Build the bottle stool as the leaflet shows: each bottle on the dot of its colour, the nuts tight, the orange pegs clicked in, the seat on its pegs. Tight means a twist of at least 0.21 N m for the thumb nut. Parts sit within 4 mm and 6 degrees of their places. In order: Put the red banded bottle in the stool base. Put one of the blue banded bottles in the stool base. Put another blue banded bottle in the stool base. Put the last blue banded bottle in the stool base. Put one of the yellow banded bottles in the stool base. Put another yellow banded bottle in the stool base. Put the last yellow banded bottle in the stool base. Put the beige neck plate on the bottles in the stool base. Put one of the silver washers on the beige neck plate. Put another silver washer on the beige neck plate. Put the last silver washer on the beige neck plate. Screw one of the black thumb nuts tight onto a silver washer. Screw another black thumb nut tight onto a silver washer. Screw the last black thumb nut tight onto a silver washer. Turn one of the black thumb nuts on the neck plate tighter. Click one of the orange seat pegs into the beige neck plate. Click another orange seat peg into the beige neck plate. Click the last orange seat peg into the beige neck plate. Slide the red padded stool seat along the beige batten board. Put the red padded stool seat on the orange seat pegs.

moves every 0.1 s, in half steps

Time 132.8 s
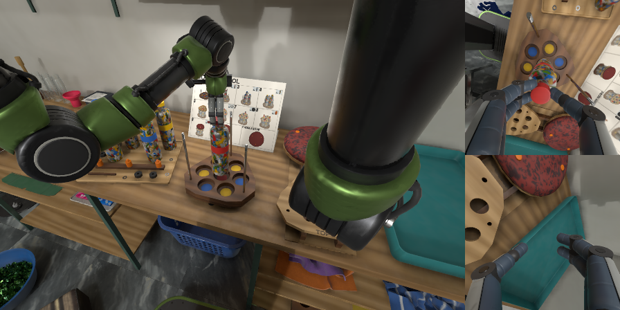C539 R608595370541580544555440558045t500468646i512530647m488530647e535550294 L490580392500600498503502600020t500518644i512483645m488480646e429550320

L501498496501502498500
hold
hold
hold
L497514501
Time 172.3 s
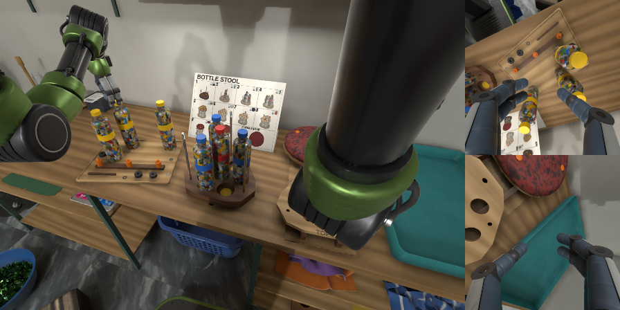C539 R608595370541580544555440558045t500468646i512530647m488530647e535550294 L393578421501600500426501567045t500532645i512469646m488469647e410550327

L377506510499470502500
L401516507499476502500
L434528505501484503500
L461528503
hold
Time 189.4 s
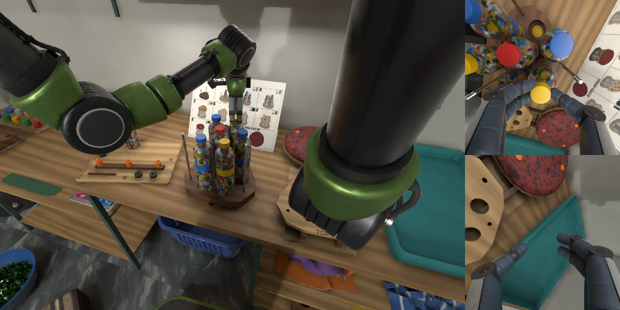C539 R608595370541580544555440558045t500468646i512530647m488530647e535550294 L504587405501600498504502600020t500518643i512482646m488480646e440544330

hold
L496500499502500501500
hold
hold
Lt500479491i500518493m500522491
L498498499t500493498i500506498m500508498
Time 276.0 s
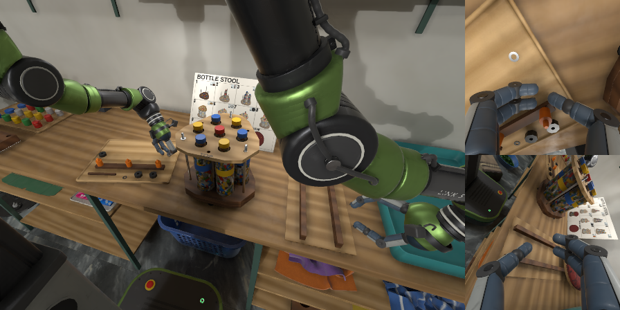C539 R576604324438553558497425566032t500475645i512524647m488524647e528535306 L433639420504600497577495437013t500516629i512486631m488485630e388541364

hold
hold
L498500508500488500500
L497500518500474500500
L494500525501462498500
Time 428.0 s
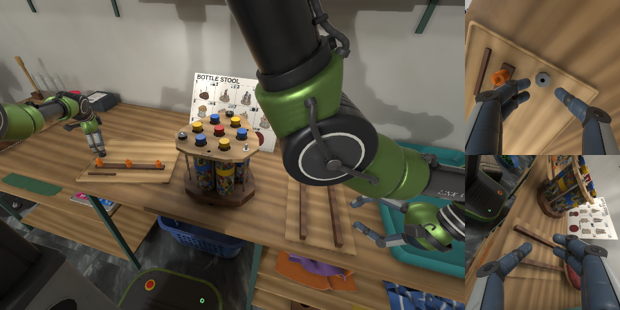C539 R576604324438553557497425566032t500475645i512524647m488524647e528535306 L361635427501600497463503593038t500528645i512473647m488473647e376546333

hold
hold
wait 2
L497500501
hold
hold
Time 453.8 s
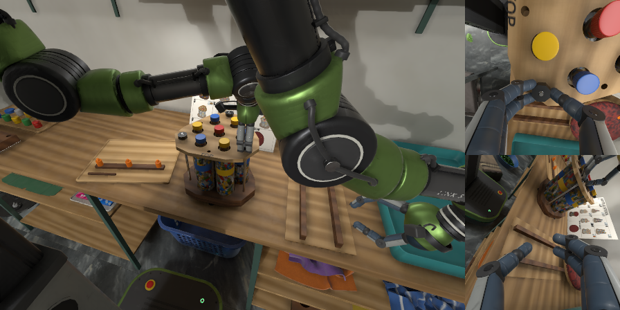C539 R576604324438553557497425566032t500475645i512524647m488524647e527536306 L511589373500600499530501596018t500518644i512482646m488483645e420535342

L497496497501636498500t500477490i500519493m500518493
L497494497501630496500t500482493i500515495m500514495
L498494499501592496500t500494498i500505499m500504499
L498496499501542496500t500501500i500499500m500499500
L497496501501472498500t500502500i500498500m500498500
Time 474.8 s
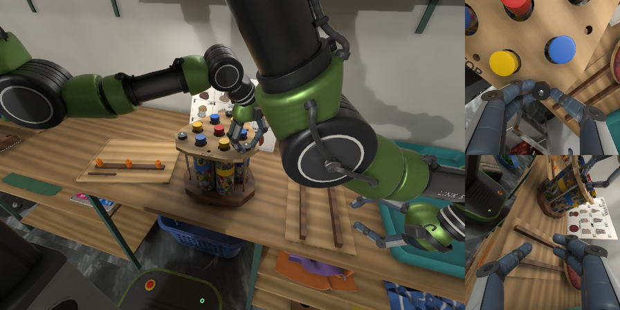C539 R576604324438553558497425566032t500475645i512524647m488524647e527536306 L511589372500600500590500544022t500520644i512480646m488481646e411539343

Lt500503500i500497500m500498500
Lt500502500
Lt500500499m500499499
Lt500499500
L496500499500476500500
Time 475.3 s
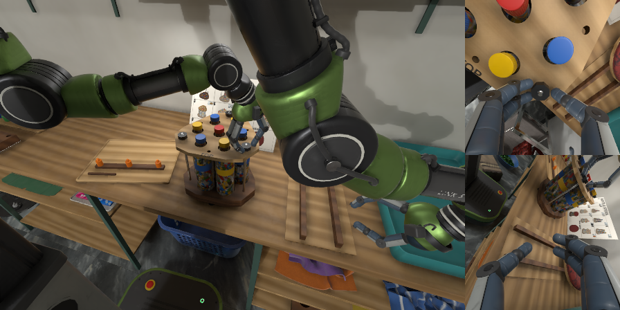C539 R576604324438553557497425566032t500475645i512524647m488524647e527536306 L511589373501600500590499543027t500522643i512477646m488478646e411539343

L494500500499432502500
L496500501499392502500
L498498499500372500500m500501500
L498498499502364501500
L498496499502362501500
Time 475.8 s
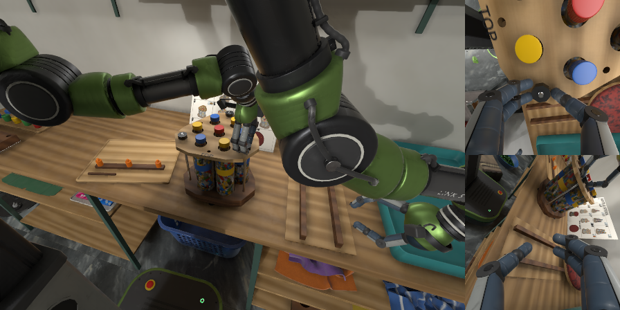C539 R576604324438553558497425566032t500475645i512524647m488524647e527536306 L511590373500600498538501593027t500521644i512477646m488478645e418536342

L498496499502362501500m500499500
L496496499502364501500
L496496501501388503500t500499502i500505500m500503501
L496496499501432503500m500503501
L496496499501494503500t500498501
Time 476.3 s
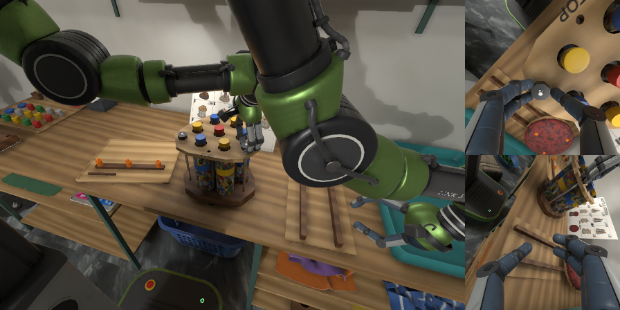C539 R576604324438553557497425566032t500475645i512524647m488524647e527536306 L511589373501600500452501588025t500521645i512479647m488479646e433527343

L496498499500560500500t500498499i500502499
L498498499500606500500t500490496i500509497m500507497
L496500499500630500500t500486494i500512496m500510496
L496498499501636498500t500482492i500516494m500514494
L496498499501638498500t500481491i500517493m500515494
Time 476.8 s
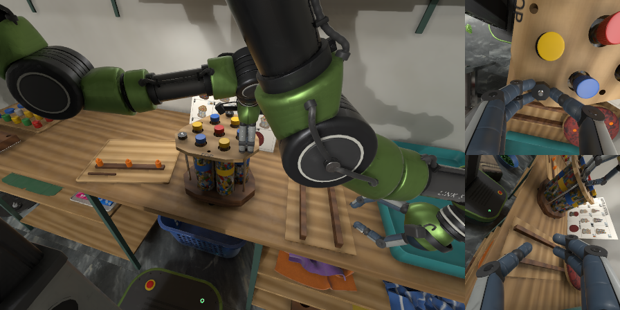C539 R576604324438553558497425566032t500475645i512524647m488524647e527536306 L511590373500600499519501598020t500518644i512481646m488482646e422534342

L496496499503638499500t500479491i500518493m500517494
L496496499503638497500t500478490i500519493m500518493
L496496499501614496500t500489496i500510497m500509497
L496496501501570496500t500500499i500499500m500499500
L495496503501506496500t500501500i500498500m500498500
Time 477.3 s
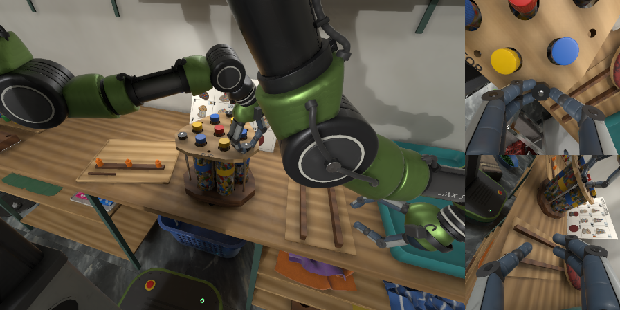C539 R576604324438553558497425566032t500475645i512524647m488524647e527536306 L511590372499600500588501547020t500519644i512481646m488482646e412539343

L495496503501442498500t500502500i500497500m500497500
L496498501500394500500t500502500i500497500m500497500
L498498499500372500500
L498498499503364499500
L498496499503364499500i500499500
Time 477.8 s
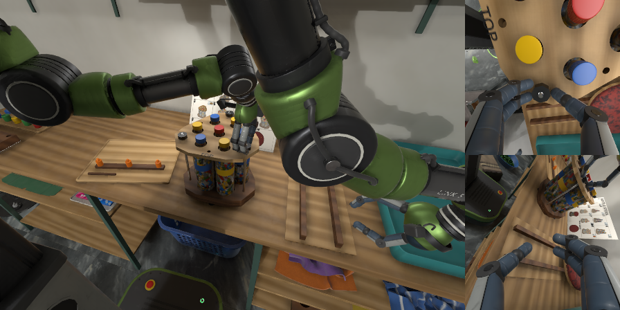C539 R576604324438553557497425566032t500475645i512524647m488524647e527536306 L510590373500600499537501593027t500522644i512477646m488477646e418536342

L498496499502364501500t500502500i500499500m500499500
L498496499499364502500i500499500
L496496499501388503500t500498502i500504501m500503501
L496496499501430503500t500498502
L496498499501494503500t500497501m500504500
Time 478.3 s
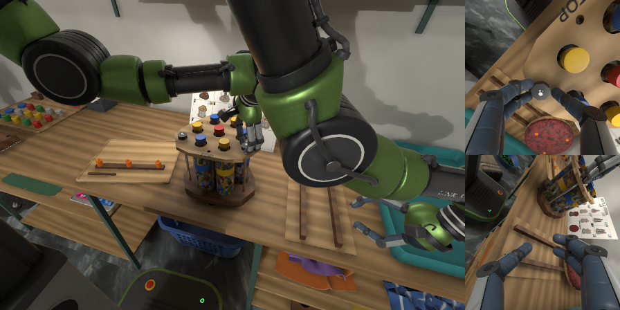C539 R576604324438553557497425566032t500475645i512524647m488524647e527536306 L511589373501600500452500588026t500522646i512479647m488478647e433527343

L496498499500560500500t500498499i500503499m500502499
L496498499500606500500t500490496i500509497m500507498
L496498499500628500500t500485493i500513495m500511496
L498498499501636498500t500482492i500516494m500514495
L498498499501638498500i500517493
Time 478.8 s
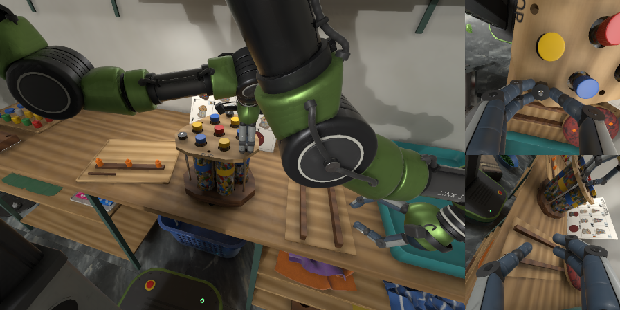C539 R576604324438553558497425566032t500475645i512524647m488524647e527536306 L511590373500600499518501598020t500518644i512480647m488482645e422534342

L496498499503640497500t500482492i500518493m500514495
L496496499503640497500t500481492i500519493
L496496499503614497500t500490496i500510497m500507498
L496496501501570496500t500499500i500499500m500499500
Lt500501500i500498500m500498500
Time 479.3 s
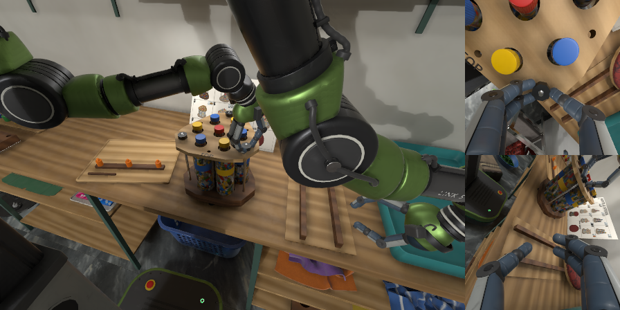C539 R576604324438553558497425566032t500475645i512524647m488524647e527536306 L511590372499600500588501547020t500519644i512480646m488483646e412539343

Lt500502500i500497500m500497500
Lt500503500i500496500m500497500
L498498499
Lm500498500
hold
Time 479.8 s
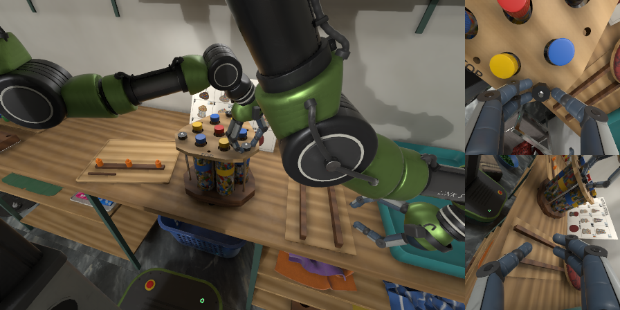C539 R576604324438553557497425566032t500475645i512524647m488524647e527536306 L511589373500600500590500544028t500522644i512476646m488478646e411539343

L499498497500482500500
L498498499500446500500
L499498497500414500500
L498498499500396500500t500502500m500499500
L498498499502392501500t500503501m500498501
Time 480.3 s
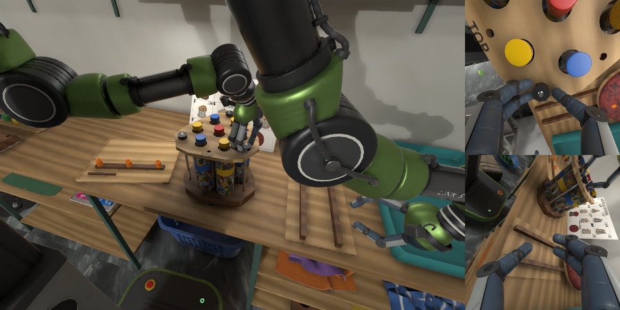C539 R576604324438553558497425566032t500475645i512524647m488524647e527536306 L511589373500600499557501582030t500523644i512476646m488477646e415538342

L498498499502390501500
L498498499502390501500t500502501
L498496499502390501500
L496496499502390501500
L496496499500390500500
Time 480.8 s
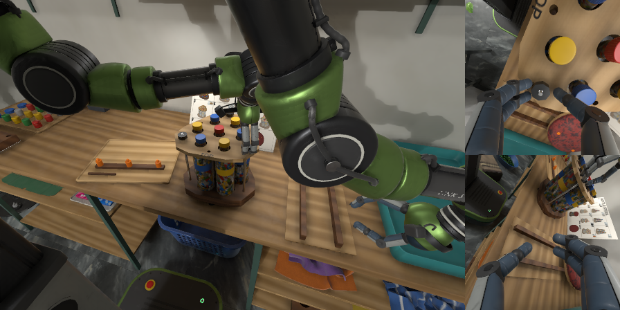C539 R576604324438553557497425566032t500475645i512524647m488524647e527536306 L511589373501600500478501597033t500526645i512476646m488475647e427531342

L496498499500410500500
L496498499502446501500
L496498499
hold
Lt500495500i500505500m500505500
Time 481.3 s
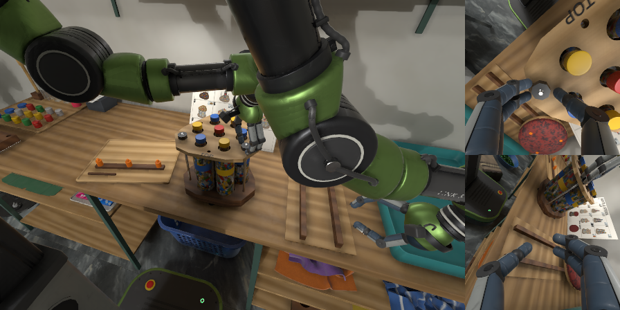C539 R576604324438553557497425566032t500475645i512524647m488524647e527536306 L511589373501600501448500585033t500526645i512476646m488476647e434526343

hold
Lt500495500i500505500m500506500
Lt500495500i500499500m500506500
Lt500495500i500499500m500506500
Lt500499500i500501500m500501500
Lt500488495i500511497m500510496
Lt500478489i500519493m500518492
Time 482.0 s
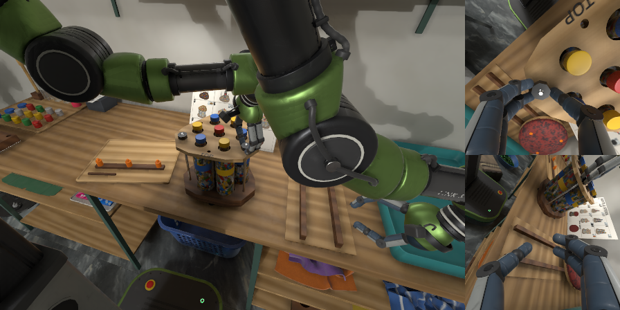C539 R576604324438553558497425566032t500475645i512524647m488524647e527536306 L511589373500600500448500585021t500518645i512479647m488482647e434526343

L496498499498514499500t500480491i500517494
L498498499498540499500t500478490i500519493m500519492
L498496499500564500500t500478489i500520493
L498496499502576501500t500475487i500522491m500521491
L498496499503580499500t500473485i500525490m500523489
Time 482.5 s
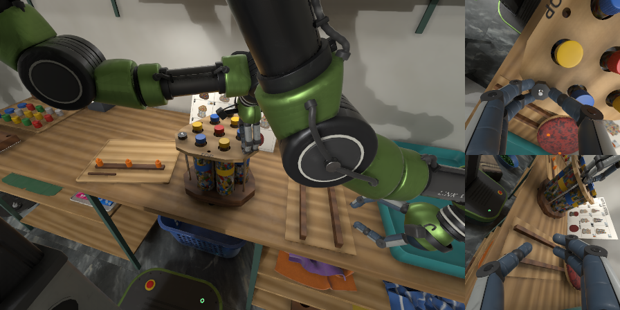C539 R576604324438553558497425566032t500475645i512524647m488524647e527536306 L511589373500600499477501597018t500517644i512479646m488484646e429530342

L496496499501580498500t500471483i500527488m500525488
L496496499501566498500t500471484
L496496499503542499500
Lt500472484
hold
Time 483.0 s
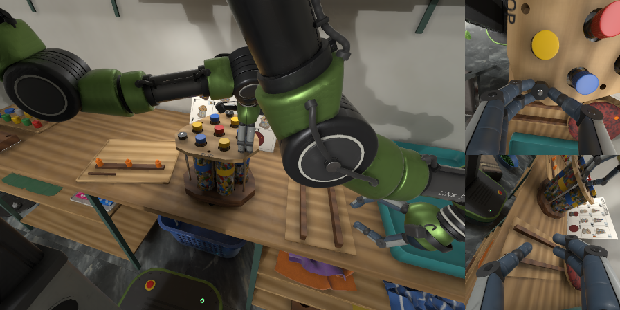C539 R576604324438553558497425566032t500475645i512524647m488524647e527536306 L511590373500600500518500598017t500516644i512480646m488484646e422534342

L496496499500502500500
hold
hold
L496496499500528500500
L496496499500554500500
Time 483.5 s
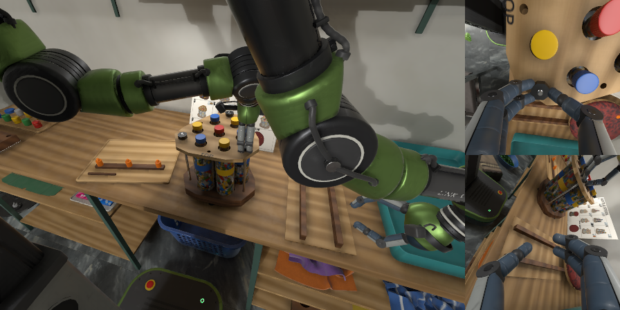C539 R576604324438553557497425566032t500475645i512524647m488524647e527536306 L511590373500600499522501598017t500516644i512480646m488484646e421535342

L496496499501574498500
L496496499503580499500
L494496498503582499500
L496496499503578499500
L496496501501556498500
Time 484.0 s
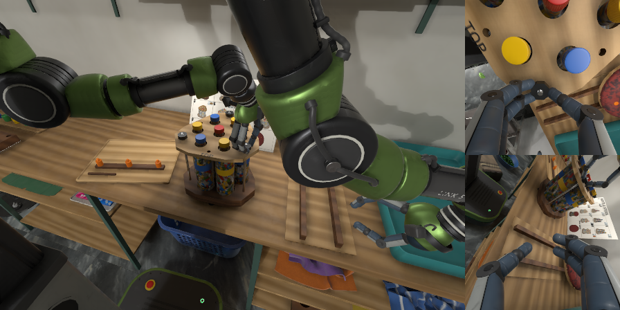C539 R576604324438553558497425566032t500475645i512524647m488524647e527536306 L512590372500600500571500570017t500516644i512480646m488484646e414538342

hold
hold
hold
hold
hold
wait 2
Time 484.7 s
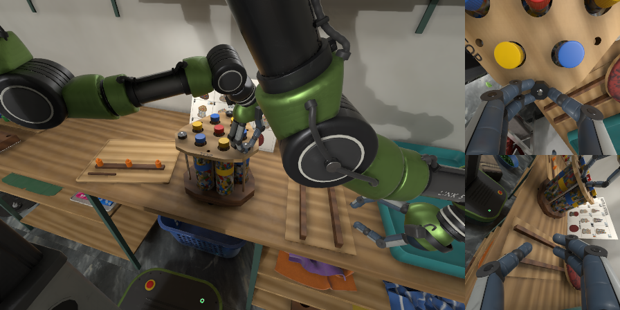C539 R576604324438553558497425566032t500475645i512524647m488524647e527536306 L511590372500600500579500561017t500516644i512480646m488484646e413539342

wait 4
Lt500473485i500528488m500525488
hold
hold
L497496501500516500500
L498496499500536500500
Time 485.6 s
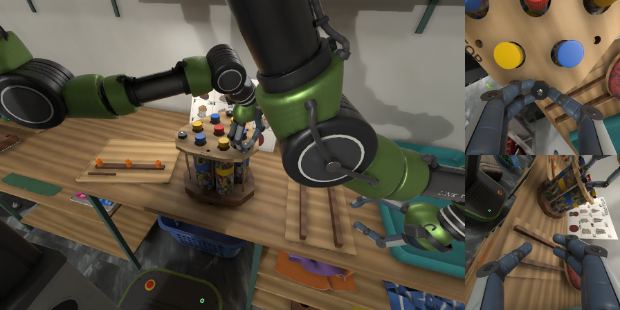C539 R576604324438553558497425566032t500475645i512524647m488524647e527536306 L511590373500600499582500558017t500516644i512480646m488484646e413539343

L498496499501540498500
L498496499501528498500
hold
hold
hold
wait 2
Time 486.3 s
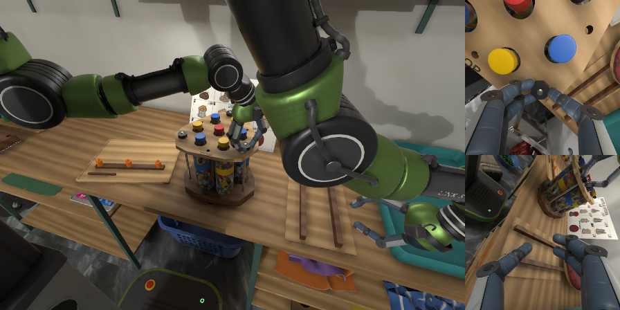C539 R576604324438553558497425566032t500475645i512524647m488524647e527536306 L511590372500600500589500545017t500516644i512479646m488484646e411539343

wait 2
Lt500478490i500523491m500520491
Lt500491497i500509497m500508497
Lt500501500i500499500m500499500
Lt500502500i500498500m500498500
Lt500503500i500498500m500497500
Lt500503500i500497500m500496500
Lt500505500i500497500m500493500
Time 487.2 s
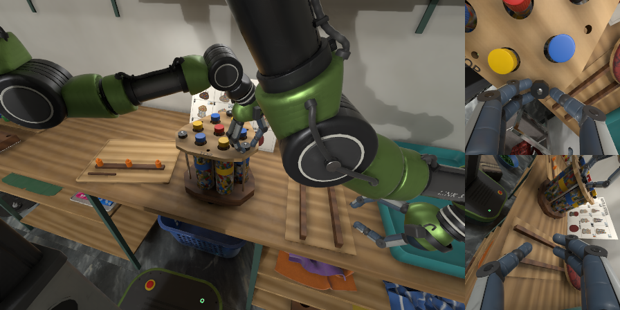C539 R576604324438553558497425566032t500475645i512524647m488524647e527536306 L511589373501600500590500544026t500520644i512475647m488480646e411539343

Lt500505501i500497500m500493500
Lt500504501i500499500
Lt500503501i500501500m500499500
L496498499500496500500i500502500
L496498499500460500500
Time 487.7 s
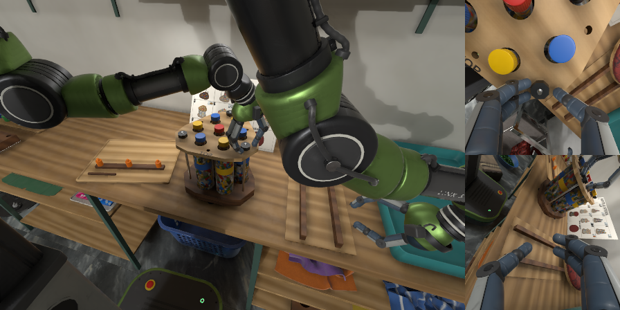C539 R576604324438553558497425566032t500475645i512524647m488524647e527536306 L511589373500600500589500546034t500525645i512474647m488475646e411539343

L496498499499414502500
L496498499500382500500
L498498499502368501500
L498498499502364501500
L497496501502362501500
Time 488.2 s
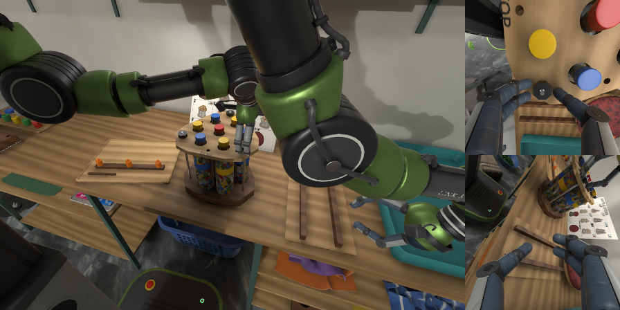C539 R576604324438553558497425566032t500475645i512524647m488524647e527536306 L511590373501600498519501598033t500526645i512475647m488475646e420535342

L498496499502362501500
L496496501501368503500
L494496500501404503500
hold
L494498498501482503500
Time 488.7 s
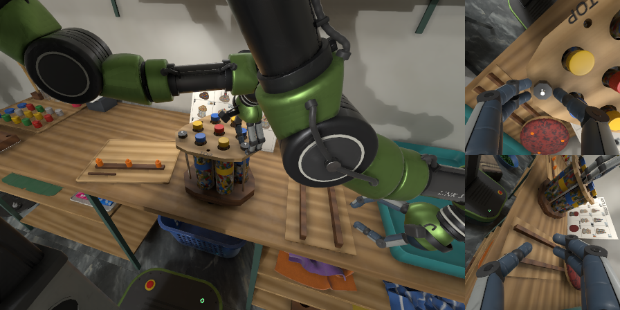C539 R576604324438553557497425566032t500475645i512524647m488524647e527536306 L511589373501600500449500586033t500526645i512475647m488475646e433527343

hold
hold
hold
hold
L494500498
L492498500t500496500i500504500m500504500
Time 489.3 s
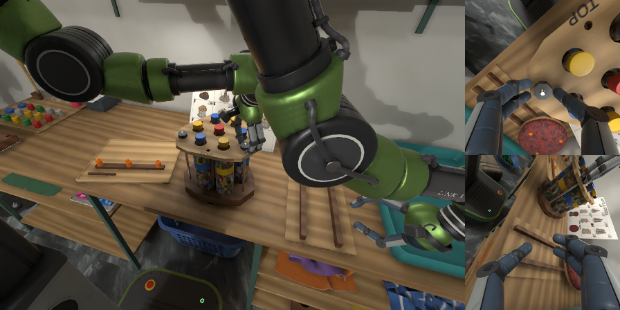C539 R576604324438553558497425566032t500475645i512524647m488524647e527536306 L510589373500600500448500585033t500526645i512475647m488475646e434526344

Lt500495500i500505500
L494498500t500495500i500505500m500505500
Lt500495500i500505500m500505500
Lt500495500i500505500m500505500
Lt500498500i500505500m500499500
Lt500494497i500505498m500505498
Lt500481491i500515494m500515494
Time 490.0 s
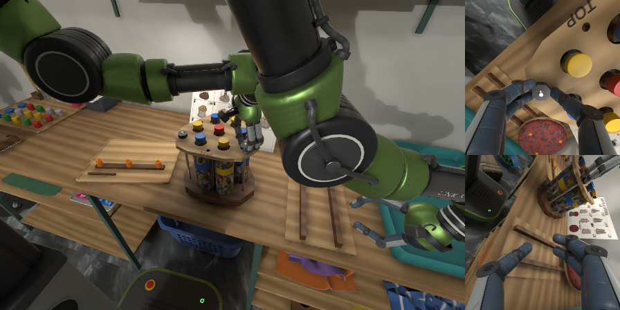C539 R576604324438553558497425566032t500475645i512524647m488524647e527536306 L510589373500600500448500585022t500519646i512481647m488480647e434526344

Lt500476488i500519492m500520493
Lm500518493
L497498497500504500500t500478490
L497496497500528500500
L499496497500554500500
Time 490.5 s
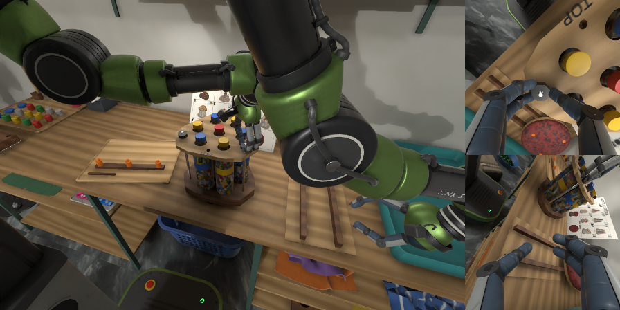C539 R576604324438553557497425566032t500475645i512524647m488524647e527536306 L510589373500600500455500590018t500517644i512482646m488481646e433527343

L499498497501572498500t500475488i500521491m500520492
L497498497501574498500t500473486i500524490m500523491
L497496497503556499500t500470483i500526488m500525489
hold
hold
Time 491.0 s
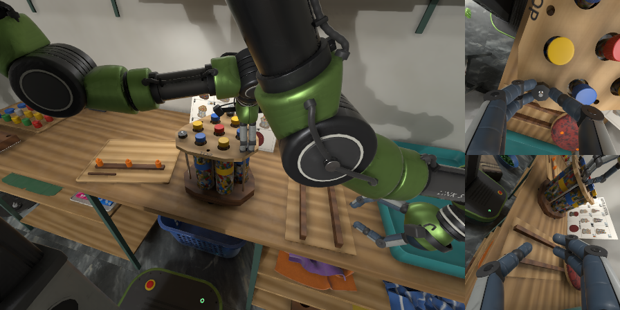C539 R576604324438553557497425566032t500475645i512524647m488524647e527536306 L510589373501600500492500600018t500517644i512483646m488481646e425532342

hold
L497498497500504500500
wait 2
L497496497500526500500
L497496497500546500500
L497496497500544500500
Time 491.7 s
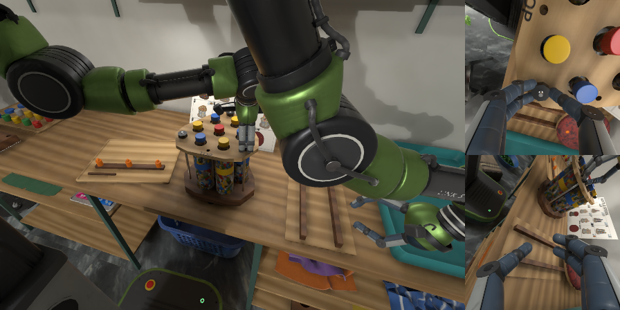C539 R576604324438553557497425566032t500475645i512524647m488524647e527536306 L510589373500600499504501600018t500517644i512483646m488481646e423534342

hold
hold
hold
hold
Lt500484493i500512495m500514495
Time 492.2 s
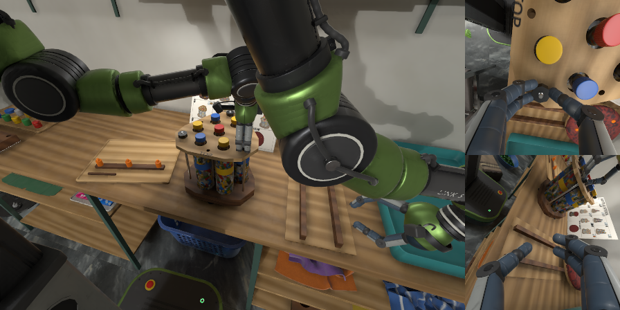C539 R576604324438553557497425566032t500475645i512524647m488524647e527536306 L509589373500600499514501599017t500517644i512484646m488481646e421534342

Lt500500501i500501500m500501500
Lt500501500i500499500m500499500
Lt500502500i500498500m500497500
Lt500502499i500497500m500496500
Lt500504500i500493500m500495500
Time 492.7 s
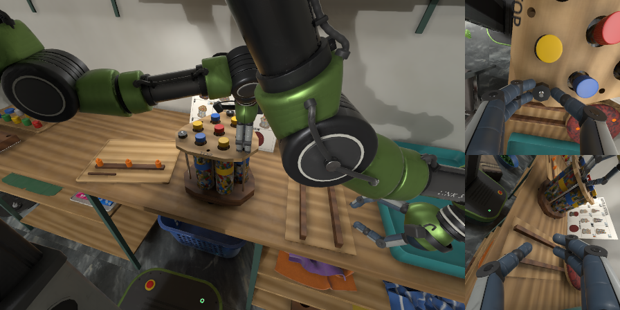C539 R576604324438553558497425566032t500475645i512524647m488524647e527536306 L510589373500600500515500599026t500522645i512480646m488477646e421534342

Lt500505500i500492500m500497500
Lt500505500i500495500m500498500
Lt500503500
hold
L496488499t500500501m500499500
L492468500500498500500
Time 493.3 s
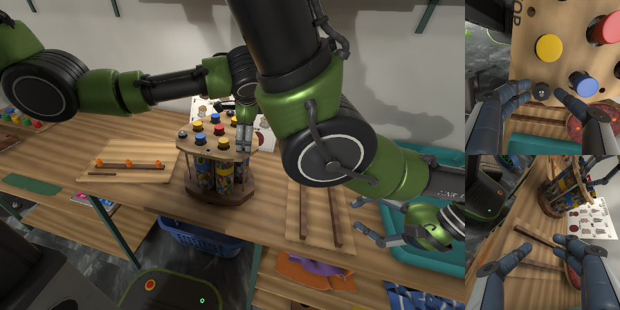C539 R576604324438553558497425566032t500475645i512524647m488524647e527536306 L510589373500600500515500599035t500527645i512474646m488475646e421535342

L480458502500492500500
L460460508500484500500
L436472516500474500500
L416484522500464500500
L400494526500458500500
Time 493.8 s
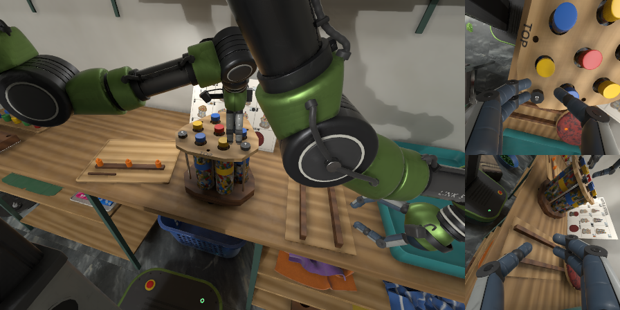C539 R576604324438553558497425566032t500475645i512524647m488524647e527536306 L501582376501600499501501600035t500527646i512474646m488474646e415538342

L394498526499454502500
L392500525499454502500
L393500528501454503500
L393500528501454503500
L393500528499454502500
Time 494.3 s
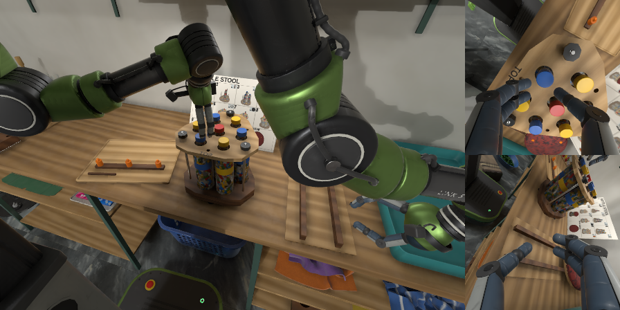C539 R576604324438553558497425566032t500475645i512524647m488524647e527536306 L478582382501600500467500594035t500527646i512474646m488474646e401543342

L401502524500458500500
L419506519500466500500
L444506512501476503500
L471504506
hold
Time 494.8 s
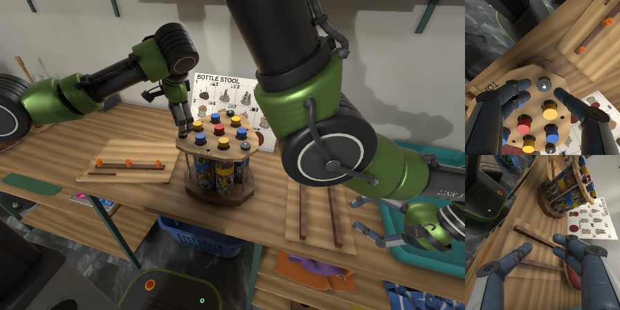C539 R576604324438553558497425566032t500475645i512524647m488524647e527535306 L462583386501600500445500584035t500527646i512474646m488474646e393545341

L496500499500500500500
hold
hold
hold
hold
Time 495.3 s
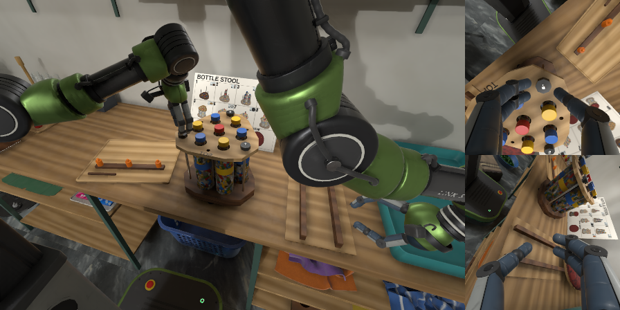C539 R576604324438553558497425566032t500475645i512524647m488524647e527535306 L462583386500600500445500584035t500527646i512474646m488474646e392545340

hold
hold
L497514503
L496526507
L494534505
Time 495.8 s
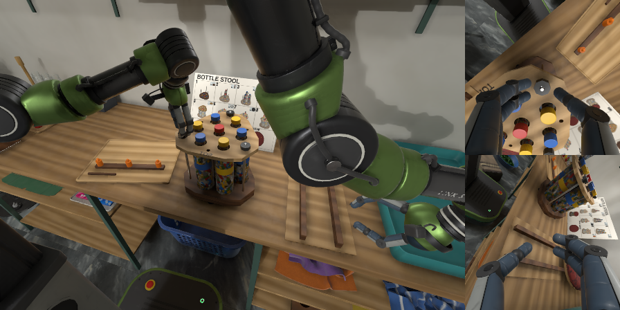C539 R576604324438553558497425566032t500475645i512524647m488524647e527535306 L462586387500600500445500584035t500527646i512474646m488474646e392545341

L495530503500498500500t500499500
L496520499500486500500i500501500m500501500
L496508499500476500500
L499502497500478500500
hold
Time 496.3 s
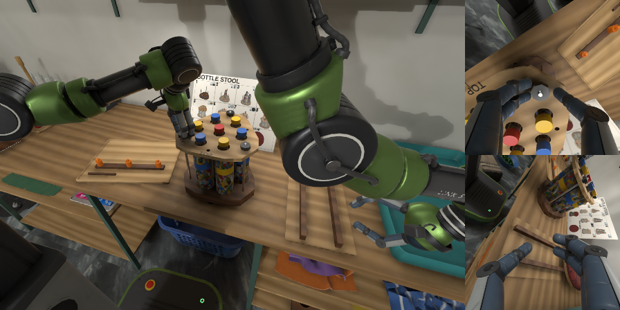C539 R576604324438553558497425566032t500475645i512524647m488524647e527535306 L461589387500600500436500577034t500526646i512475646m488475646e393545341

hold
Lt500495500i500504500m500504500
L496498499i500505500
Lt500495500m500504500
Lt500495500i500505500m500504500
